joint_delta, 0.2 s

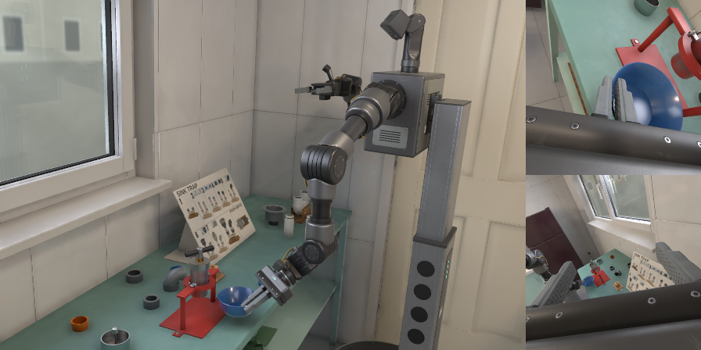R joints 52 25 -21 140 -65 -18 -75, 445 -17 610, 35 94 -7, 93 -35 -9, 110. L joints 15 71 -109 79 44 -52 -35, 236 744 70, 48 68 -56, 88 -42 23, 6. Torso joints 899. Camera -394 1822 779, 47 -84 -25, -87 -50 5

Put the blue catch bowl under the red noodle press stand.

R499501501501500501500500 L522474540427405541550494
